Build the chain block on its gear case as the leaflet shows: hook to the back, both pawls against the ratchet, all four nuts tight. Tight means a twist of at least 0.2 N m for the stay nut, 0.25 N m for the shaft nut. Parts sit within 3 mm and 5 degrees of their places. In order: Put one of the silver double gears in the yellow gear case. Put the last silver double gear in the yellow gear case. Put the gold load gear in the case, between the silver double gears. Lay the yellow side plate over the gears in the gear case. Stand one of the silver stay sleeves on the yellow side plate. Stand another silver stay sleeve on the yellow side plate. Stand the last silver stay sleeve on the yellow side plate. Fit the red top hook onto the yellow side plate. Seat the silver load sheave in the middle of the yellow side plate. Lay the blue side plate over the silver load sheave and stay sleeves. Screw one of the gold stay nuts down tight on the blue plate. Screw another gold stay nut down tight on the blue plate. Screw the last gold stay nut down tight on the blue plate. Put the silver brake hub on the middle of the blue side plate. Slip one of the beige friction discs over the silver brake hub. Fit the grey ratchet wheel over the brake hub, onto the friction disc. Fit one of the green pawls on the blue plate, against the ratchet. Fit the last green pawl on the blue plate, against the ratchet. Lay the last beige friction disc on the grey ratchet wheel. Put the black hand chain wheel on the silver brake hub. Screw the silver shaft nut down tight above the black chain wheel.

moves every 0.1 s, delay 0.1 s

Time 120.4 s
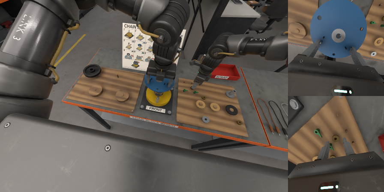C558 R585637356500600500555500584042e612536310 L521602332501600508598501479096e464509334

Le503499499
hold
hold
L499497499502500499500
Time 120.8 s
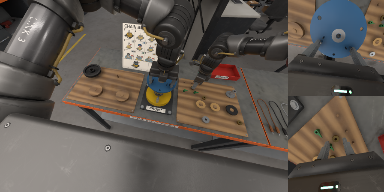C558 R586637356500600500555500584042e612536310 L522603332501600508598500479096e466510334

hold
L500497500
hold
hold
L500502498
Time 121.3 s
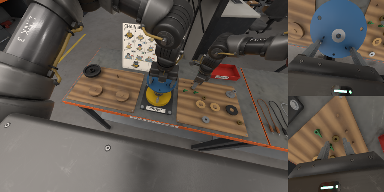C558 R586637356500600500555500584042e612536309 L522603332502600509598500480096e465510334

L501507498
L501511498
L500511499
L499515500
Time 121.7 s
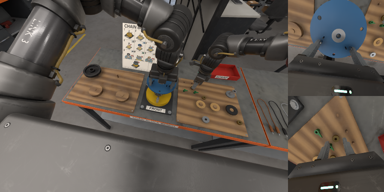C558 R586637356500600500555500584042e612536310 L523606332502600509598500479096e466512334

L500520499
L500522499
L500520499
L500515500
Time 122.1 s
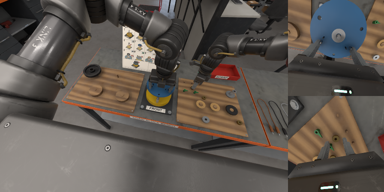C558 R586637356500600500555500584042e612536309 L523614332502600509598500480096e468518336

L500512499
L500511499e504507500
L499511499e504507500
L500506500e502504500
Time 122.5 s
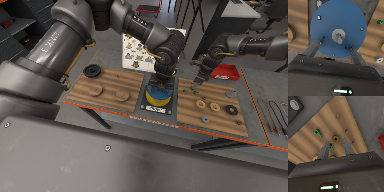C558 R586637356500600500555500584042e612536310 L523621332502600509598500480096e469523337

Le501501500
hold
hold
hold
R499508500 L500501499500500500512
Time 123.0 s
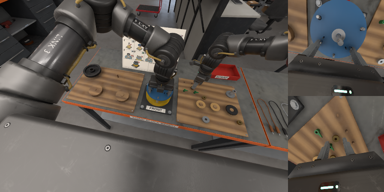C558 R586637356500600500555500584042e612536310 L523623332502600509598500480096e469524337

R499516500499500500500
R499520499
R500517500500499500473
R500510500
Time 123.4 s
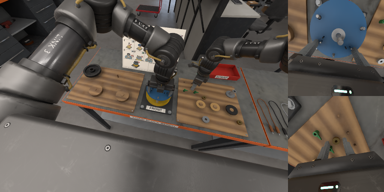C558 R585642356500600500555500584042e611540311 L523623332502600509598500480107e469524338

R500504500500500500500
hold
hold
hold
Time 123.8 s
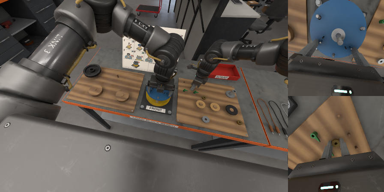C558 R585644356500600500554500584024e610541311 L523623332502600509598500480107e469524338

L499499501
L498490501
L496477502
L489463505499500500500e483469496
L480457510e473466497
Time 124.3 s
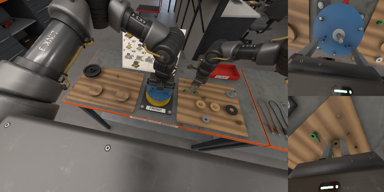C558 R585644356500600500554500584024e610541311 L522617332502600509598500480108e468521337

L468459516e461470499
R499498500 L458468521499500501490e452477501
R497490500500498500500 L450479525e447485502
R493479500500494500500 L448488527498500500478e446492502
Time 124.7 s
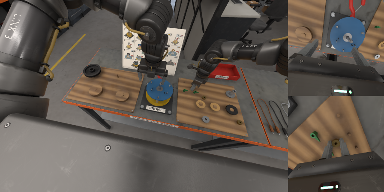C558 R585643356500600500554500584024e610540311 L506601340502600508598500479098e448508337

R484469499500488500500 L446495527
R473464498500482500500 L446500526499500501488
R462464497500475500500 L446504526499500501500
R454467497500470500500 L446507527498500501488
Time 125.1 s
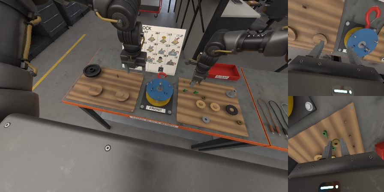C558 R578631356500600500537500593024e609533311 L487600349501600506598500479073e432508337

R450473497499467500500 L447510527
R448477497499464500500 L447512527499499501497e460509495
R447480496500462500500 L447513527e464509494
R446482496500461500500 L447514526499500500500e466510493
